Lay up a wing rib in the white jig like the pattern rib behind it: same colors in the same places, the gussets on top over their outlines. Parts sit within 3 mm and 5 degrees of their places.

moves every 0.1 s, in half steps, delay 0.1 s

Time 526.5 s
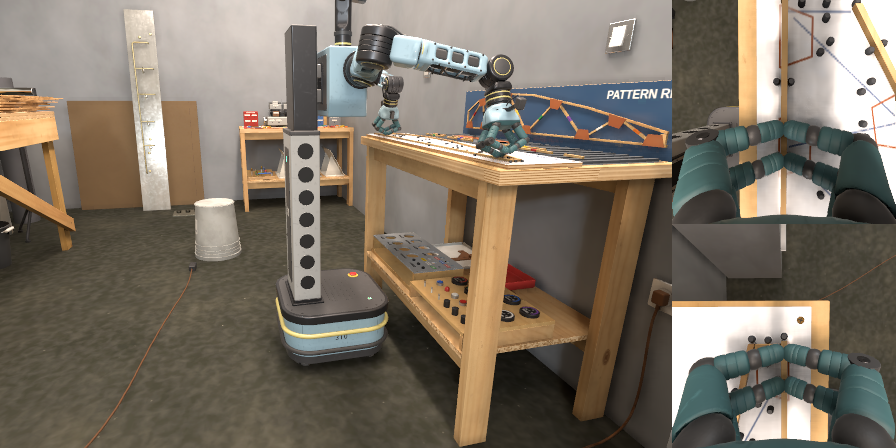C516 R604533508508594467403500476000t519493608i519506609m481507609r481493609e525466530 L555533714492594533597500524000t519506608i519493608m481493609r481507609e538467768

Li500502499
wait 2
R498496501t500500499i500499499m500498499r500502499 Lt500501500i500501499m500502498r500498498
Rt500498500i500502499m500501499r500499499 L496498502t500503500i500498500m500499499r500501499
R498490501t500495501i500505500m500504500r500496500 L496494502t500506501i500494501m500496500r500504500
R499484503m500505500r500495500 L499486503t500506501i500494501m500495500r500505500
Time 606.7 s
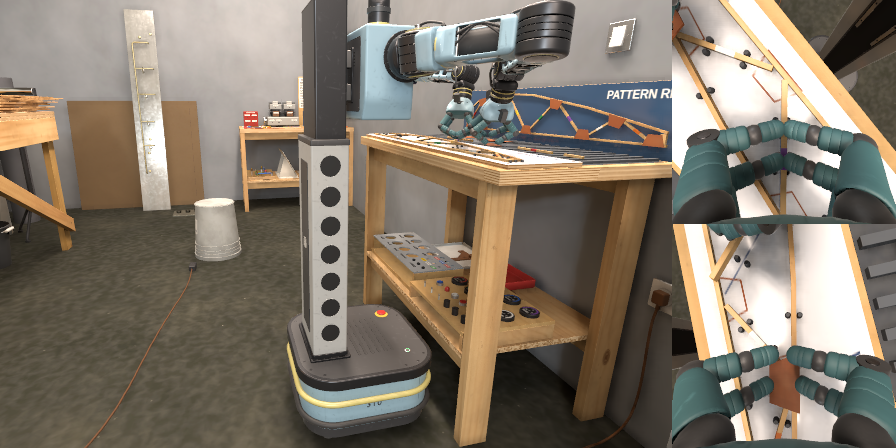C516 R610527554499591542600500502006t519488606i519510605m481518610r481482609e594469456 L597528588485594470411501545000t519506609i519493609m481493609r481507609e567470671

hold
hold
hold
hold
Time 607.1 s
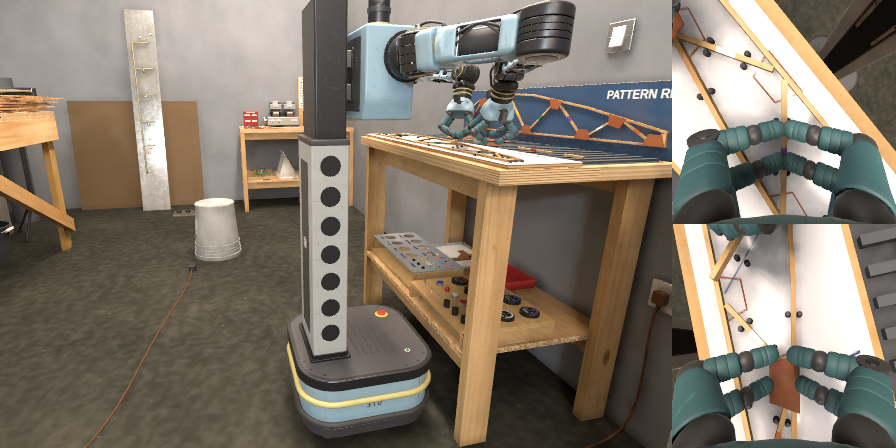C516 R610527553499591542600500502006t519488606i519510605m481518610r481482609e594469456 L597528588485594470411501545000t519506609i519493609m481493609r481507609e567470671

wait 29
R498504501 L499508498502500499500
R496510500 L500518496504500498500
R496514500 L500522496
R496516500 L499520498
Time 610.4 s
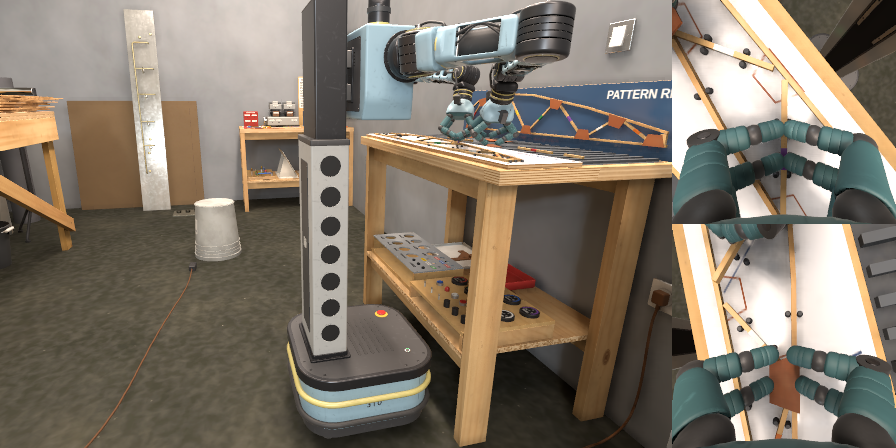C516 R610528553499591542600500502006t519488606i519510605m481518610r481482609e594469456 L597530588486595471411500545000t519506609i519493609m481493609r481507609e567470671

R497514499 L499514498
R498512501 L496508497
R498510501 L495504496
R498508501 L494502494
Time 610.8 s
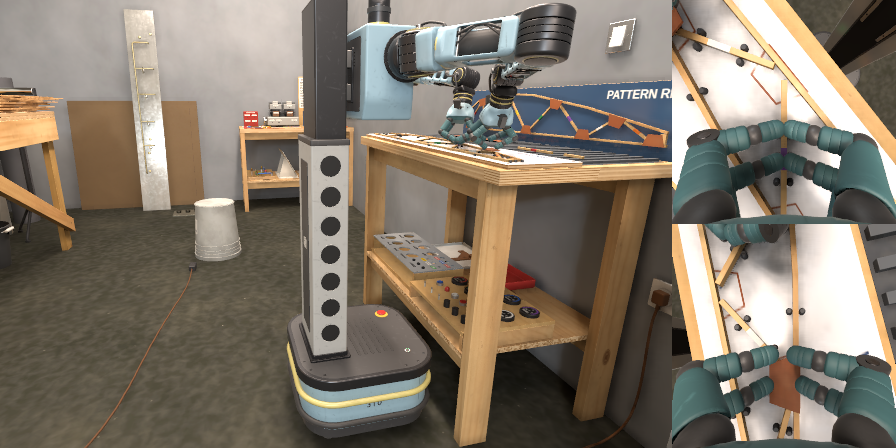C516 R610531553499591542600500502006t519488606i519510605m481518610r481482609e594470456 L597532587486595471411500545000t519506609i519493609m481493609r481507609e568471670

L495502496
R498504501 L496504497
L498504501
R498502501 L500504504
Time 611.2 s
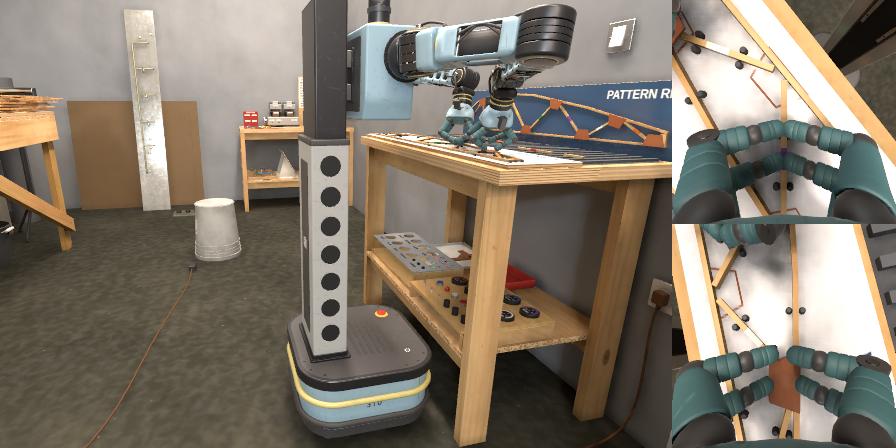C516 R610532553499591542600500502006t519488606i519510605m481518610r481482609e594470456 L596533586486595471411500545000t519506609i519493609m481493609r481507609e568472669

hold
hold
R497500499
hold
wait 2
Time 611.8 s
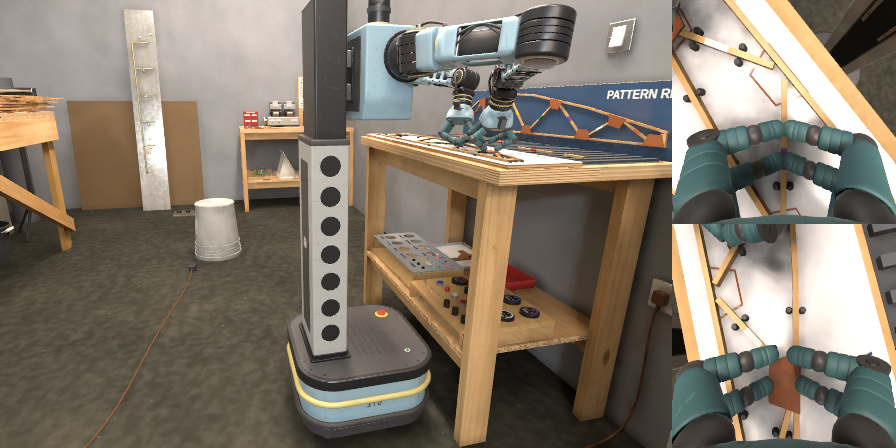C516 R610532553499591542600500502006t519488606i519510605m481518610r481482609e594470456 L597533587486595471411500545000t519506609i519493609m481493609r481507609e568472670

hold
Rt500499501i500501501m500493496r500507496 L498498501t500500499i500501499m500502499r500498499
R498498501t500494502i500507502m500498498r500502498 L498496501t500503500i500498500m500499500r500501500
Rt500489503i500513504m500504500r500495500 L498490501t500506500i500495500m500496500r500504500
Rt500489503i500514504m500506500r500493501 L498484501i500494500m500495500r500505500
R498494501t500492501i500510502m500507500r500492501 L507478501500496500500i500496500
R499488498i500505501m500504500r500496500 L522472499500492500500
